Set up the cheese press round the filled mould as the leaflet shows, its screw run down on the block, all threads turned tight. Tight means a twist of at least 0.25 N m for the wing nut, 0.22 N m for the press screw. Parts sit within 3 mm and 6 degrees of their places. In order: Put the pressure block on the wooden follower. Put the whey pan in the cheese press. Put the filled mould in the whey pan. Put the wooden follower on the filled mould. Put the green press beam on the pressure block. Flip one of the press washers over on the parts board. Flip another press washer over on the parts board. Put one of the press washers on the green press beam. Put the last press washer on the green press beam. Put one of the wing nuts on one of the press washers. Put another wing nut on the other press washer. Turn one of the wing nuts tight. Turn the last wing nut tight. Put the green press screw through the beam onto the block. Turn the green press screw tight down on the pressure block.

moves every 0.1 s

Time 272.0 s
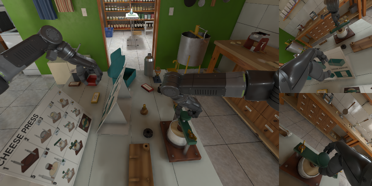C538 R555614353501600500599499514057t515511624i524583626m506583625r490540565l478539559e593545311 L445582375500600500405500470031t515476624i523430625m506430625r490460566l478460559e403548297

R505476499500496501500e505477493
R513468498500489501500e515476486
R527467495500481500500
R541470493500474500500 L501498498
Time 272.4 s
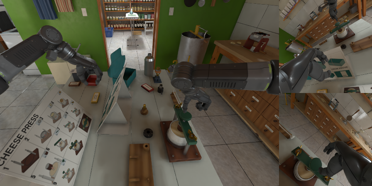C538 R560603353500600500596500528057t515511624i524583626m506583625r490540566l478539559e600537305 L445583375500600500405500470031t515476624i523430625m506430625r490460566l478460559e404548297

R551475492500469500500
R552479492500467500500
R552482492500466500500
R550483492501467499500
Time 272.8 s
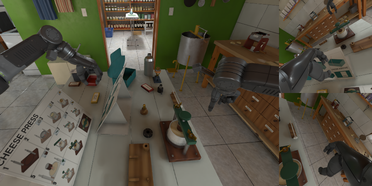C538 R582594350499600500570501571057t515511624i524583626m506583625r490540566l478539559e622539283 L445582376500600500405500470031t515476624i523430625m506430625r490460566l478460559e403547298

R551482492501468499500
R551481492500469499500
R547483493500472500500
R536487494501479500500
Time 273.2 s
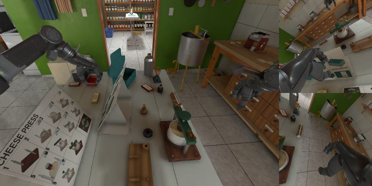C538 R600588348499600500541500591057t515511624i524583626m506583625r490540566l478539559e634550260 L445582376500600500405500470031t515476624i523430625m506430625r490460566l478460559e403548298

R523491495501488499500
R509495498500495499500
R501498499
hold
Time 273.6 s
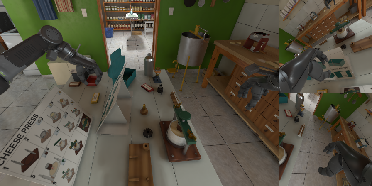C538 R606586347500600500530500595057t515511624i524583626m506583625r490540566l478539559e635553255 L445582376500600500405500470031t515476624i523430625m506430625r490460566l478460559e403548298

hold
hold
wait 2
R498498498
hold
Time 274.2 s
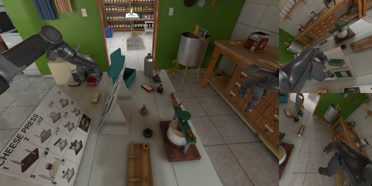C538 R606586347500600500530500595057t515511624i524583626m506583625r490540566l478539559e635553255 L445582376500600500405500470031t515476624i523430625m506430625r490460566l478460559e403548298

hold
hold
hold
hold
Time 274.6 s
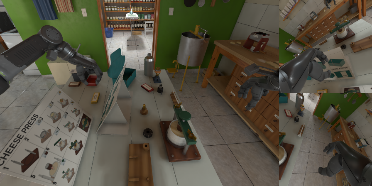C538 R606586347500600500530500595057t515511624i524583626m506583625r490540566l478539559e636553255 L445582376500600500405500470031t515476624i523430625m506430625r490460566l478460559e403548298

hold
hold
hold
hold
